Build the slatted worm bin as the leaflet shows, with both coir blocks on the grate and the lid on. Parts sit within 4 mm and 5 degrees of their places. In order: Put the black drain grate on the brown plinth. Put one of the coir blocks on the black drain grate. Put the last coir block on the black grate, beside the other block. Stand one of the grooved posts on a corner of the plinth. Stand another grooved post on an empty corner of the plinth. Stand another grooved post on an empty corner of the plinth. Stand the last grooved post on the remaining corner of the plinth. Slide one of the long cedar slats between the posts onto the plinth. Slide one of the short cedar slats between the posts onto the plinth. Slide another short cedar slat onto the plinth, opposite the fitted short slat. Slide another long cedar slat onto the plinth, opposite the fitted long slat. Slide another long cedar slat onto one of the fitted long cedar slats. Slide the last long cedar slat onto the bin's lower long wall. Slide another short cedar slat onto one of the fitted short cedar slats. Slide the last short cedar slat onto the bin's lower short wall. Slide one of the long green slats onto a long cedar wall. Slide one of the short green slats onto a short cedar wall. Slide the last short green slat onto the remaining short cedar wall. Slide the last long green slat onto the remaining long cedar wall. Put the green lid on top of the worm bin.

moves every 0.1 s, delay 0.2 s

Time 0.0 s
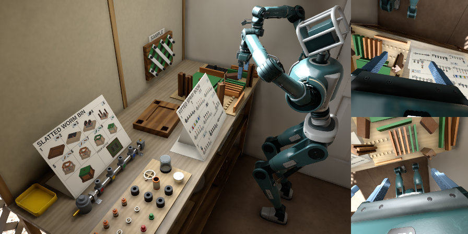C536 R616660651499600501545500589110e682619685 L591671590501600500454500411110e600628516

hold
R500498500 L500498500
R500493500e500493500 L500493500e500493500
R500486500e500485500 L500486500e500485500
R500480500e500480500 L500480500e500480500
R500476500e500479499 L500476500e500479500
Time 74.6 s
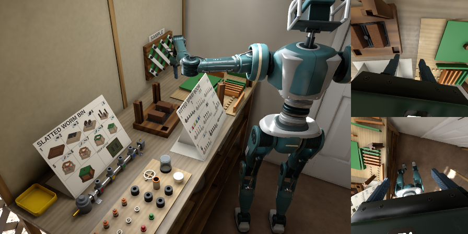C536 R681624644500600501600500495110e738583597 L507690620505600496567500575052e517639548

L551497498498512497500e499504507
L551497496498512498500
L551497494498512498500
L551496493497512498500
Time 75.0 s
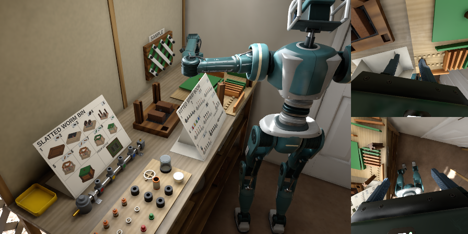C536 R681624644500600501600500495110e738583597 L529689620507599492580500561052e516639550

L550497491497512498500
L549497489497512498500
L543500489498511498500
L535504491498509499500
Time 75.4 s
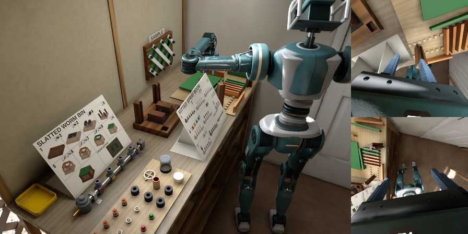C536 R681624644500600501600500495110e738583597 L551687617506599487589500545052e516639556

L523506494499505499500
L511508497499502499500
L503509499
L501509500
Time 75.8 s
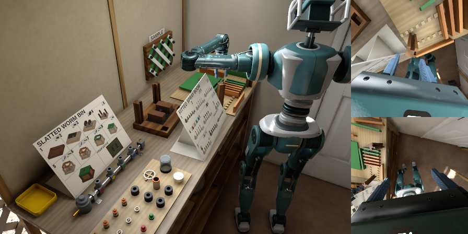C536 R681624644500600501600500495110e738583597 L566689613505598484594500533052e516639564

L500509500
L500509500
L500506500
L500503500
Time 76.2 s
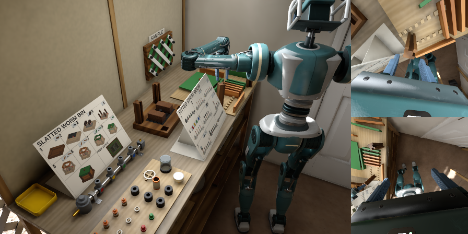C536 R681624644500600501600500495110e738583597 L567693612506598483595500532052e516639564

L500502500
hold
hold
L500506500
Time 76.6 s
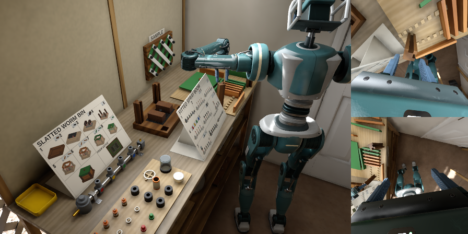C536 R681624644500600501600500495110e738583597 L567694612506598483595500532052e516639564

L500512500
L500519500
L500524500
L500526500
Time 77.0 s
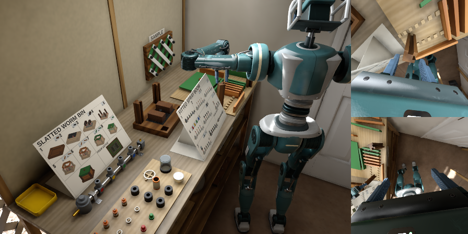C536 R681624644500600501600500495110e738583597 L567697612506598483595500532052e516639564

L500523500
L500516500
L500508500
L500503500
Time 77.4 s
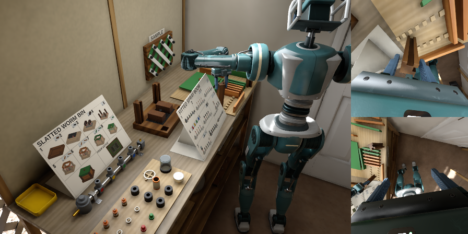C536 R681624644500600501600500495110e738583597 L567708612506598483595500533052e516640566

hold
hold
L500500500500501500460
L500500500500501500460
L500500500500500500460
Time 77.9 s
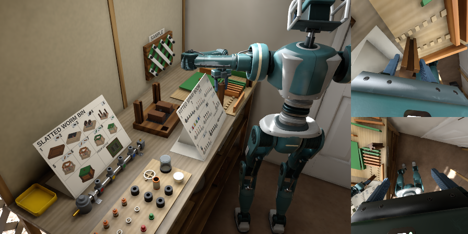C536 R681624644500600501600500495110e738583597 L567710612506598483595500533052e516640566

L500500500500500500463
hold
hold
hold
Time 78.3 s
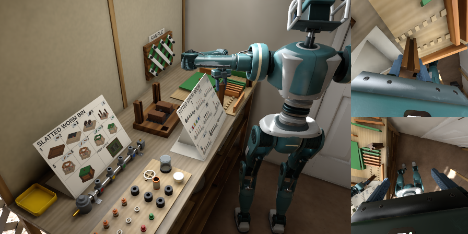C536 R681624644500600501600500495110e738583597 L567710612506598483595500532036e516640566

hold
L500490500
L500477500
L500463500
L500456500
L498463501
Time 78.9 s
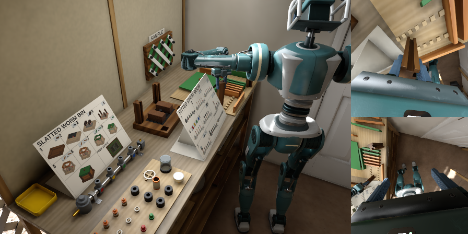C536 R681624644500600501600500495110e738583597 L567705612506598483595500532036e516640565

L492476502499499500500
L480485506499497500500e499501491
L468491510500495500500e499502486
Re499500500 L458495511500494500500e500502484
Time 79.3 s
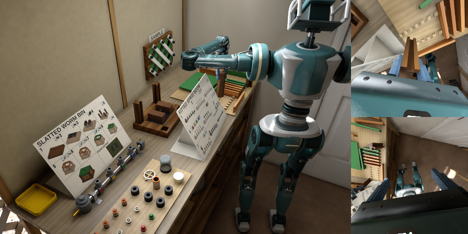C536 R681624644500600501600500495110e738583597 L566690613506598483595500532036e516639563

L452498511500493500500e499500485
L451500509500493501500e500500487
L450500507500492501500
L450500505501491501500
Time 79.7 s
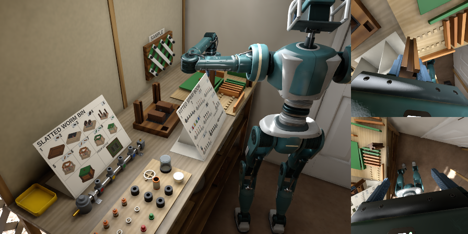C536 R680624644500600501600500495110e738583596 L548687617508598483591499541036e516639557

L449500501501491501500
L450500496500491501500
L451499493500490500500
L453499487500490500500e501502490
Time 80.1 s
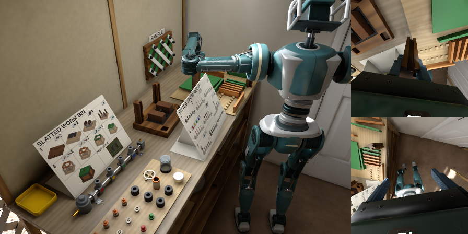C536 R681624644500600501600500495110e738583596 L526687619510598485585499552036e516639553

L454499481500490501500e501502488
L458499475500489501500e502501484
L462500470500489501500e503500481
L467500464500489500500e505499478
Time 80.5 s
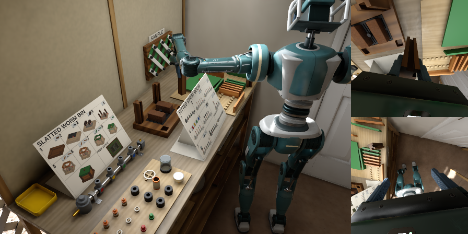C536 R681624644500600501600500495110e738583596 L505687613512598487576499564036e517639548

L472499460500489500500e507492474
L477499456500490501500e508489472
L482499455500491500500e510485472
L486500453500491500500
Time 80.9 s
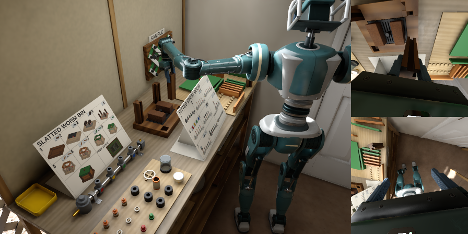C536 R681624644500600501600500494110e738583596 L491687598514598489564499577036e519638538

L490499452500491500500
L493499451500492500500
L495500449499492500500e517497471
L497500450499493500500e519499471
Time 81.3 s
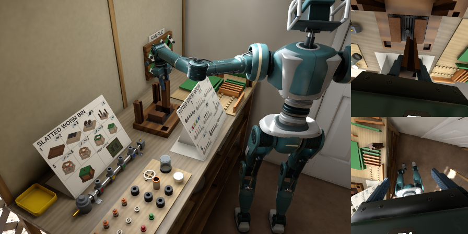C536 R681624644500600501600500495110e738583596 L484687578515598492553499585036e524633525

L499500452500493500500e519500473
L501505461500495500500e517502478
L501511471499496500500
L501515484
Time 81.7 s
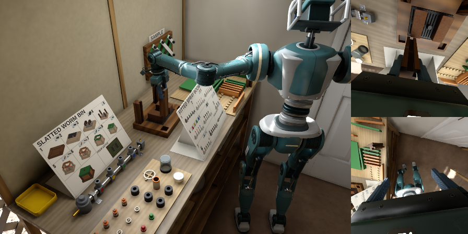C536 R680624644500600501600500495110e738583596 L483687556516598493543499590036e533632512

L500516492500499500500
L500516496
L500514498
L500511500
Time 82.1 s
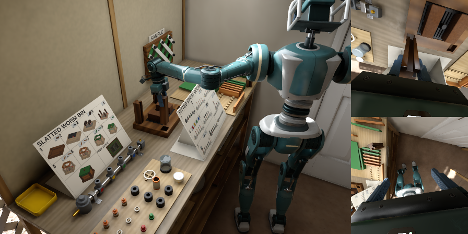C536 R681624644500600501600500495110e738583596 L483693547517598494540499592036e536634508

L500508501
L500505500
L500502500
hold
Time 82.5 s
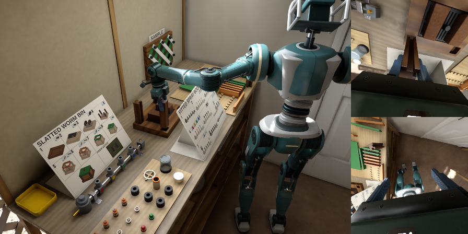C536 R681624644500600501600500495110e738583596 L483698547517598494540499592036e536636508

L500500500
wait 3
L501502500
L501504500
L500505500
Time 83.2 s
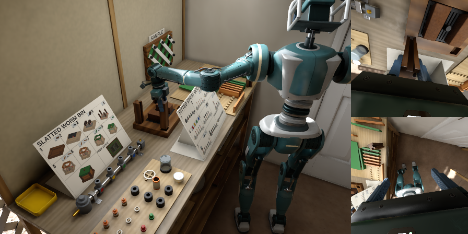C536 R681624644500600501600500495110e738583596 L483699547516598494540499592036e536636508

L500505500
L500505500
L500504500e499506500
L500504500
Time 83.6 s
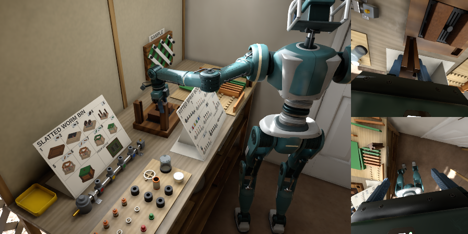C536 R681624644500600501600500495110e738583596 L484702547517598494540499592036e536637508

L500505500
L501505500
L500504500
L500504500
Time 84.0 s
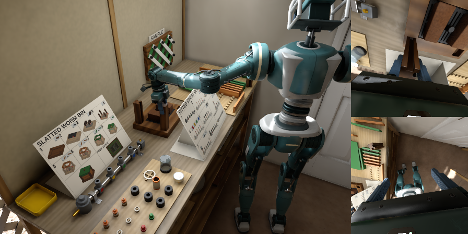C536 R681624644500600501600500495110e739582597 L484704547517598494539499592036e536638508

L500504500
L500505500
L500505500
L500504500
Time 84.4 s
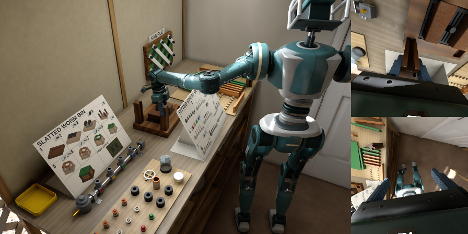C536 R681624644500600501600500495110e739582597 L484706547516598494539499592036e536639508

L500504500
L500504501
L500505501
L500505500
